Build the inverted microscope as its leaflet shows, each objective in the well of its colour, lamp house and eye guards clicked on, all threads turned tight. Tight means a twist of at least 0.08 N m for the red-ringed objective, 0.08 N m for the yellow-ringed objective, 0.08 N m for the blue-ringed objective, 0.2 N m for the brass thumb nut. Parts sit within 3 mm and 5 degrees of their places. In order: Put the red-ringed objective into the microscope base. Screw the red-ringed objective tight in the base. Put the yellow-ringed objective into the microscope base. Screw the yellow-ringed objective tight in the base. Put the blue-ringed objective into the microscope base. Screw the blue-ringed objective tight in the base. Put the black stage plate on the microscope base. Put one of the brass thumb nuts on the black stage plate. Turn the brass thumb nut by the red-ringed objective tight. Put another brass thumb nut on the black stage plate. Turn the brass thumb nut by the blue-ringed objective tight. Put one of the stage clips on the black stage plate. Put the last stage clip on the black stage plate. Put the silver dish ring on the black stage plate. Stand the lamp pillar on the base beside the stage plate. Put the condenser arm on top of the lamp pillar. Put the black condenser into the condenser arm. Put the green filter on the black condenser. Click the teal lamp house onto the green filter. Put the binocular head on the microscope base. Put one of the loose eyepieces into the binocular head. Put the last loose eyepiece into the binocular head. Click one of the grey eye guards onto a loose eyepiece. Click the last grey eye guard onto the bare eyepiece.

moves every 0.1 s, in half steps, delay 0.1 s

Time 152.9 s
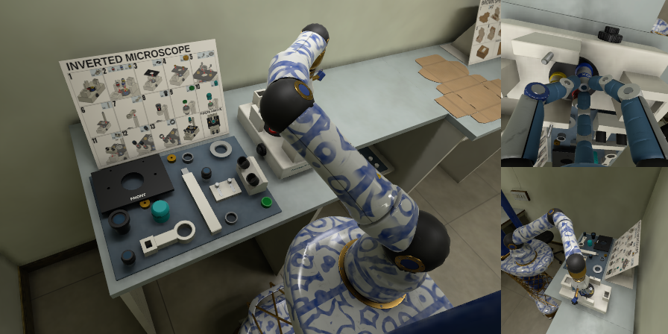C551 R557654435500600500515500401010t500488646i511507647m489507646e532584357

R501494498500412500500i500499499m504499498
R500498500500394500500t500498501i502500500m499500500e513474500
R500500500500390500500t500496501m497501501
R500500500500390500500e515476501
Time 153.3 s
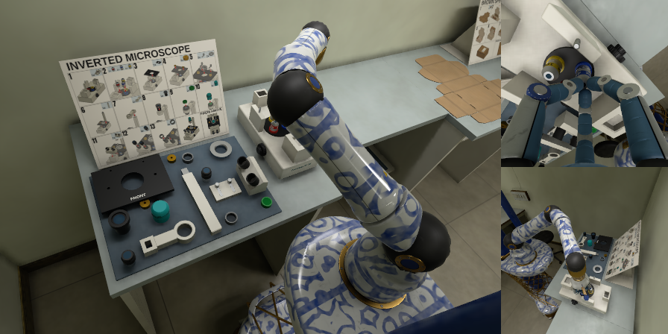C551 R557654435501600500579500438008t500488646i511506646m491506645e535578357

R500498500500390500500i501501500m497501501
R500498500500390500500
R500500500500390500500e520476501
R502500501500390500500
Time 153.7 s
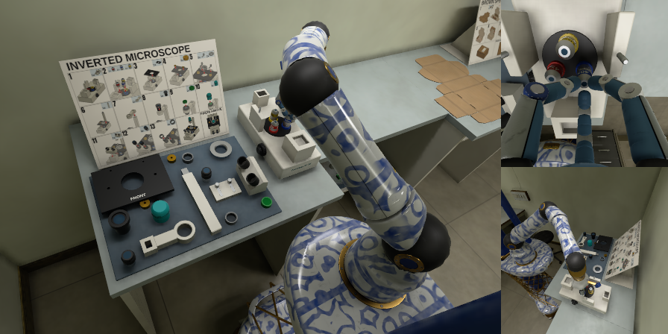C551 R557654435500600500598499518012t500486646i512507646m488507646e539572357

R500500500500390500500
R500498500500390500500e523476502
R500498500500390500500
R500500500500390500500
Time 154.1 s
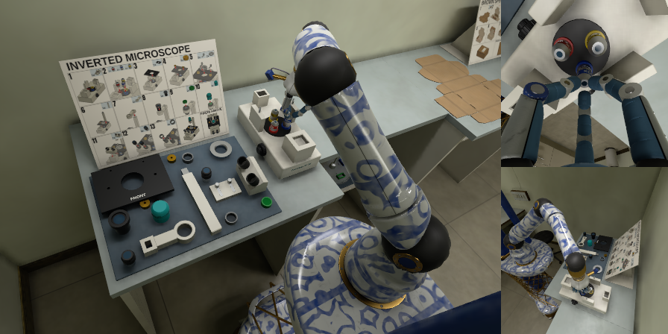C551 R557653435500600501551499586012t500486646i512507646m488507646e544566358

R501500498500390500500e527478504
R500500500500390500500
R500500500500392500500
R500498500500392500500e526484506
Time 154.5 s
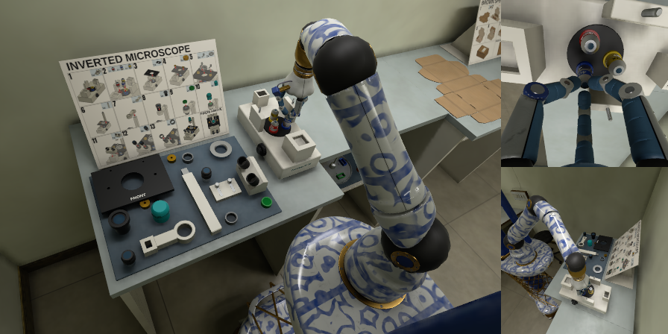C551 R557654435500600501470500595012t500486646i512507646m488507646e551561359

R500498500500390500500
R500500500500390500500
R502500501500390500500
R500500500501390498500e524488505
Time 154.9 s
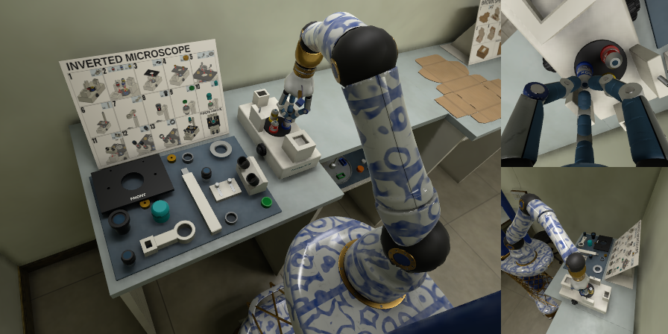C551 R558654435500600500413500550012t500486646i512507646m488507646e556559360

R500500500501390498500
R500500500500390500500
R500498500500390500500
R500498500500390500500e522492506
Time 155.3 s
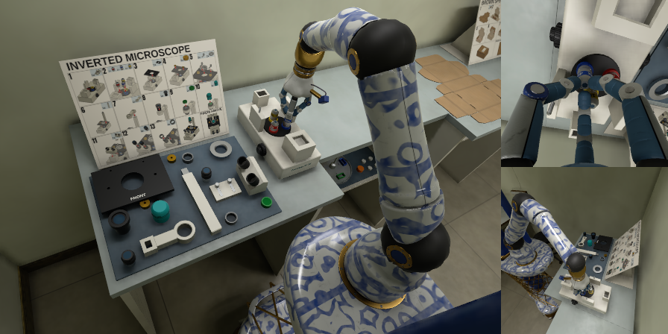C551 R557654435500600501409501458012t500486646i512507646m488507646e564555361

R501500498500392500500
R501502498500390500500
R500502500500398500500
R500510500500438500500
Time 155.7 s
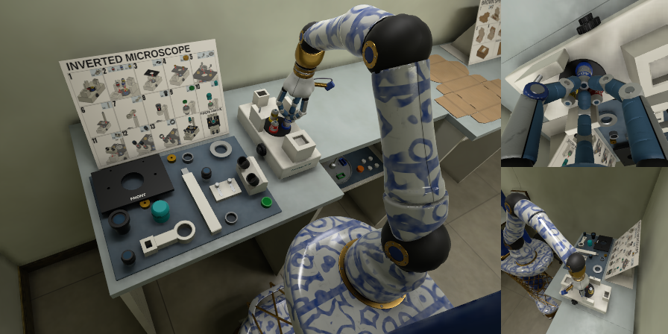C551 R557654435500600500469500405012t500486646i512507646m488507646e570554363

R500520500500486500500
R500516500500544500500
R501510498500590500500e470510494
R500510500498610499500t500504499i495497498m505496498
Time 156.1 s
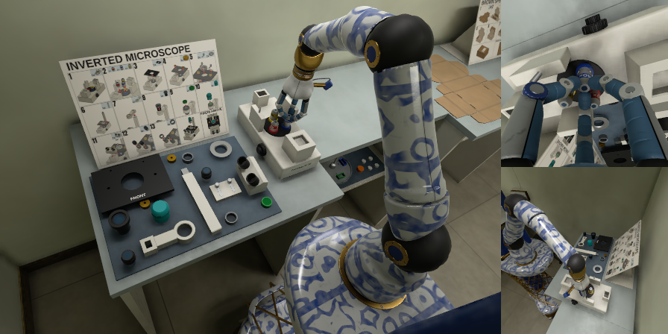C551 R557656435500600501446501416013t500486646i512507646m488508646e567555363

R500510500498614499500t500505498i494497497m506495497
R503510499500612500500
R501510498500612500500e467514495
R500510500498614499500e462518495
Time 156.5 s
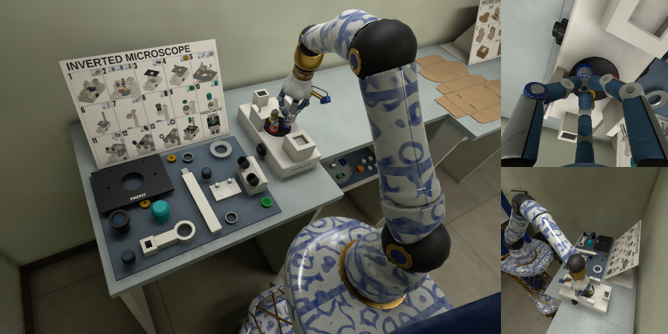C551 R557656435500600501401500484012t500487646i512507646m488508646e561557361

R500510500498614499500e466518497
R502510501500612500500e467518495
R503510499500612500500e467520495
R500510500500614500500i493497497e469520496
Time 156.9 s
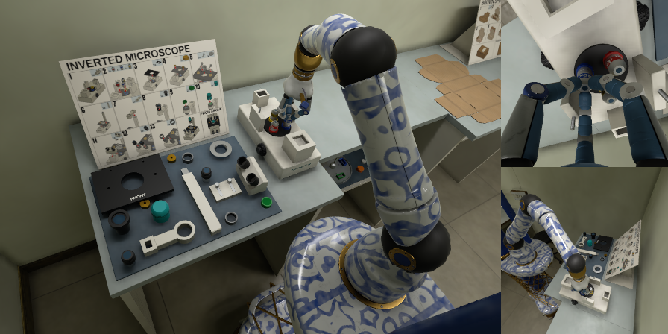C551 R557656435500600501423500563012t500487646i513507646m488508646e554560360

R500510500500614500500e468522498
R502510501499614502500e468524498
R502510501500614500500e468526498
R500510500498612499500e468528498
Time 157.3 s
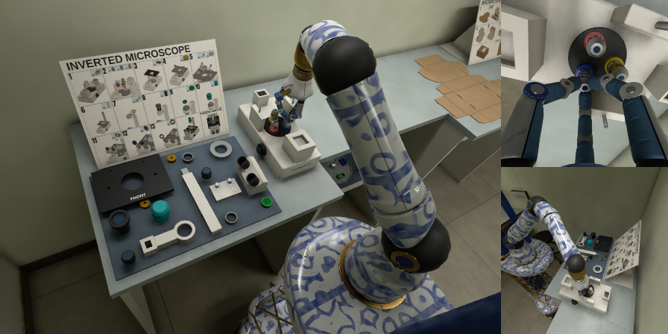C551 R557656435500600501497499600012t500487646i513507646m489508646e548564359

R502510501500612500500e470528499
R502510501500614500500e470528497
R503510499500614500500e472530498
R502510501500612500500i492499497m504495497e472530498
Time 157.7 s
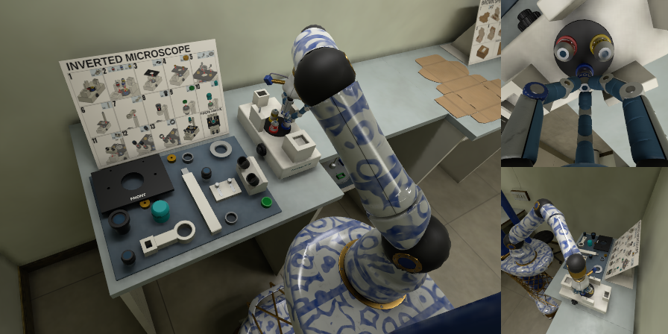C551 R557656435500600501573499568012t500486646i513506646m489507645e542570358

R502510501500612500500m503495498e474530499
R502510501500614500500m504495498e476530499
R503510499500614500500i493499498e476532499
R503510499498612499500e478532500
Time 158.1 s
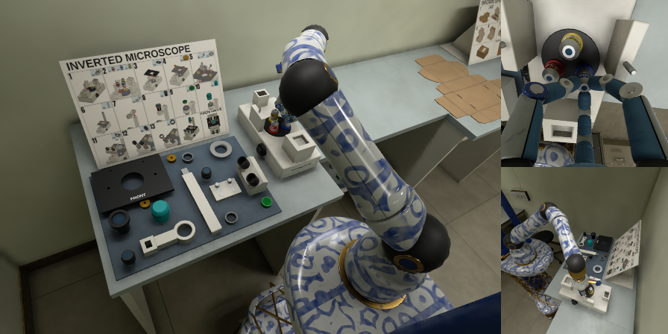C551 R557656435500600501600500491012t500486646i512507645m488507645e537575358

R503510499498612499500e479532501
R500510500500614500500e479532499
R500510500500614500500i494499498e480532499
R500510500500612500500e482532500
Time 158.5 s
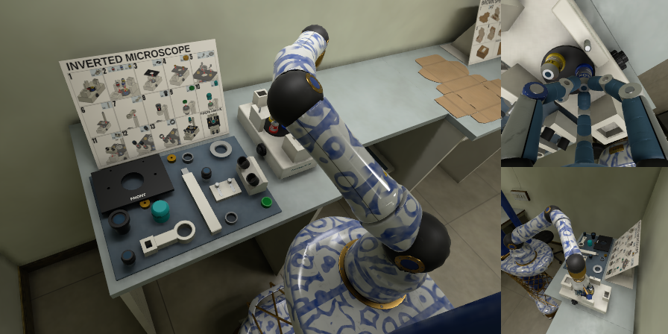C551 R557656435500600501559501419012t500486646i512507646m488506646e533581358

R500510500498604499500e486530502
R500510500498566499500i495498498
R502510501500524500500
R501510498500506500500
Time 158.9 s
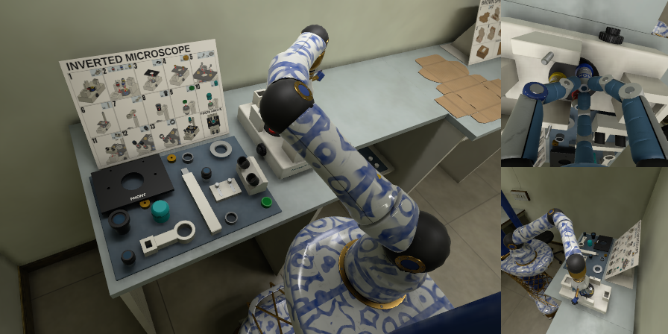C551 R557656435500600501513501401012t500486646i511507646m487507646e531584358

Rm506496497
R500508500
R500498500
R500488500500494500500
R500488500501452498500
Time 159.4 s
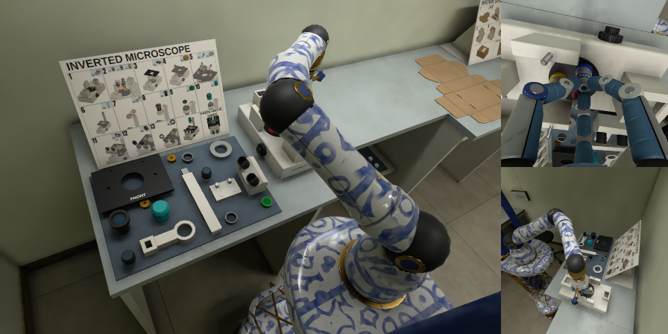C551 R557655435500600500513500401011t500486646i511507646m487506646e532584357

R501492498501408498500e510480498
R500498500500392500500i498498499m504499499e513476500
R500500500500388500500t500496502i505502503m496504503
R500498500500386500500e517474502
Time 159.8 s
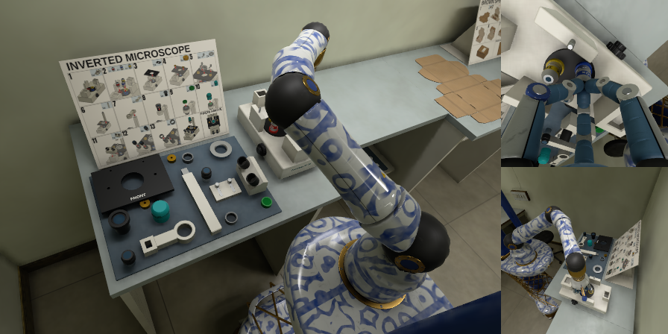C551 R557654435500600501565500424002t500490644i507505644m492503643e534580357

R500500500500386500500t500496502
R500500500500386500500
R500498500500386500500e520474501
R502498501500388500500
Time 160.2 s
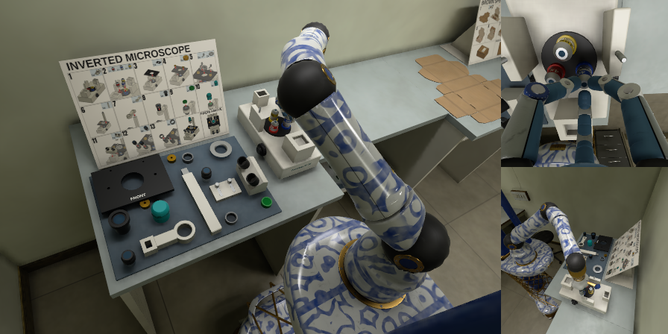C551 R557654435500600500599500512011t500486646i512507647m488507646e539572357

R500500500500388500500
R500500500500386500500e524474501
R500500500500386500500
R500500500500388500500
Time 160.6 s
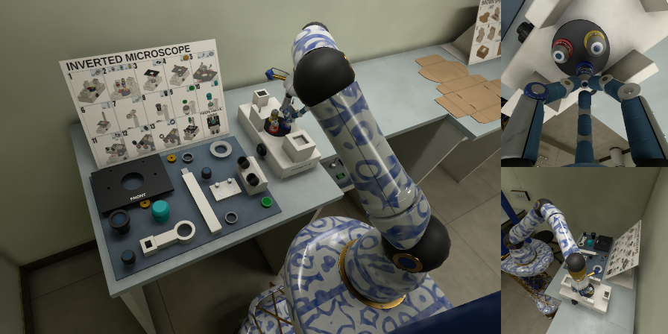C551 R557654435500600500555499584012t500486646i512507647m488507646e545566358

R500498500500388500500e525478503
R500498500500386500500
R500500500500386500500
R501500498500388500500
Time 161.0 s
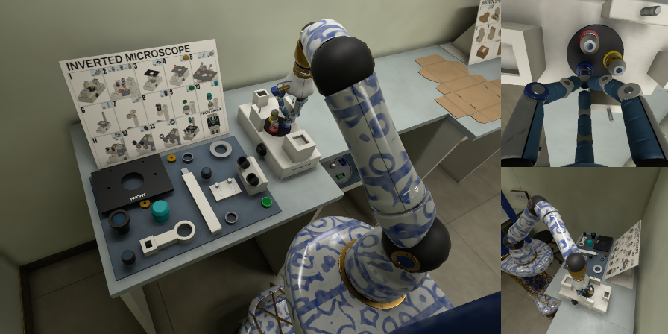C551 R557654435500600500471500596012t500486646i512507647m488507646e551561359

R500500500500388500500e525486503
R500500500500386500500
R500502500500394500500
R500512500500436500500
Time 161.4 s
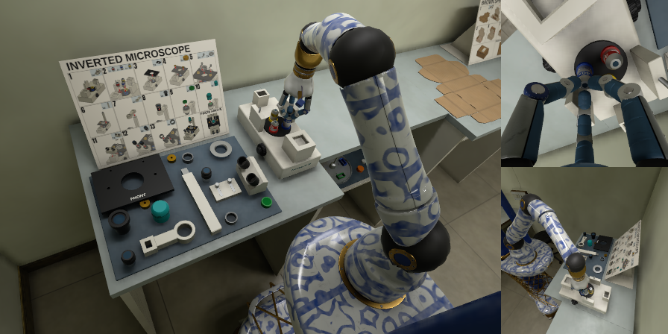C551 R557654435500600500408500540012t500486646i512507647m488507646e558558360

R500522500500488500500
R500516500500546500500
R501512498500592500500e469518496
R500512500498612499500e461524494
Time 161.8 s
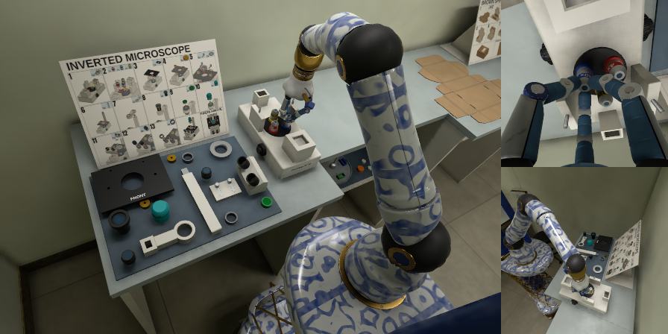C551 R557656435500600501411499546012t500486646i513507646m488508646e555559360

R500512500498616499500e464526496
R500512500500616500500m500499500e467524495
R501512498500616500500e466526497
R500512500498616499500e466528497
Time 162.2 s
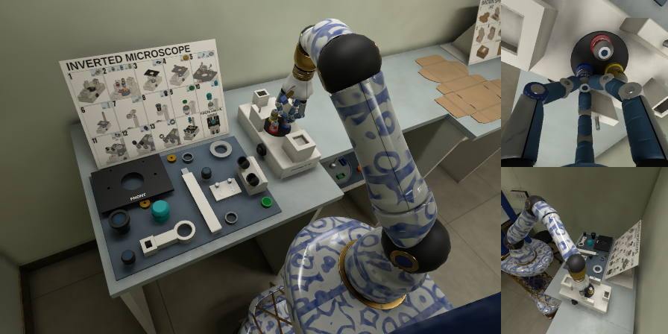C551 R557656435500600501477499597013t500486646i513507646m488508646e548564359

R502512501498618499500i498500500m500498501e468528498
R503512499500618500500e468528498
R503512499500616500500i498501500m500498501e470530497
R500512500500616500500e472532498
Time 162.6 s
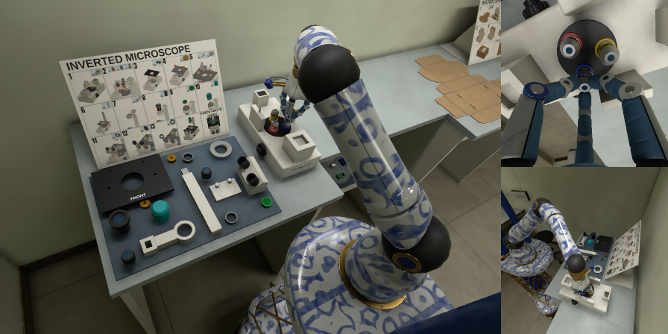C551 R557656435500600501560499580013t500485647i513506646m488507647e542569358

R500512500500616500500i497501500e471534500
R500512500500616500500t500502500e473534500
R500512500500616500500i497501500e475534501
R502512501500616500500e475534501
